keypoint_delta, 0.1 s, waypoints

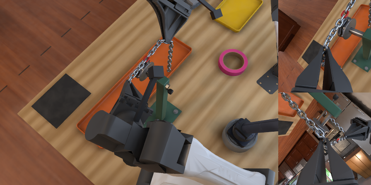R 49 623 447, -48 50 -72, 44 -57 -69, 8. L -47 601 304, -25 55 80, 81 58 -14, 8. Camera 940, -4 90 43, 100 4 0

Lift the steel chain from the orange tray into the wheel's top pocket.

R500500500505494493497504505 L499503499494492503507502500
